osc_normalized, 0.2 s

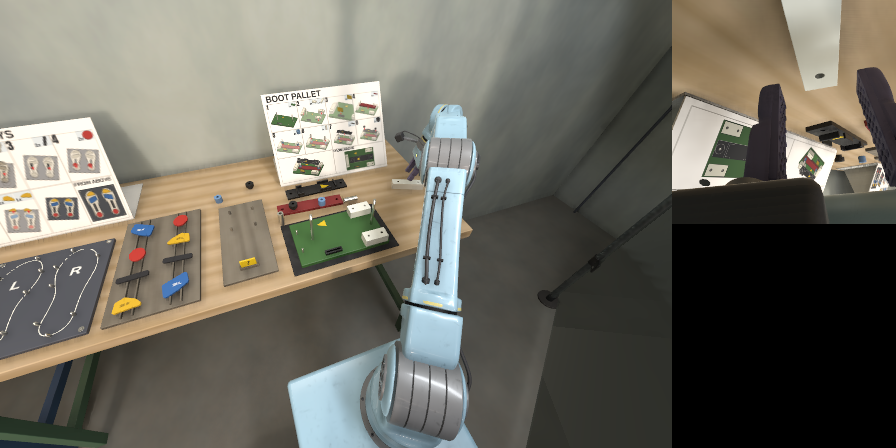R 646 -339 920, 14 34 -93, -92 39 0, 39. Camera 15 158 1448, 65 -23 -73, -34 -94 0

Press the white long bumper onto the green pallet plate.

[-0.010, -0.007, -0.018, 0.000, 0.000, 0.000, -0.06]
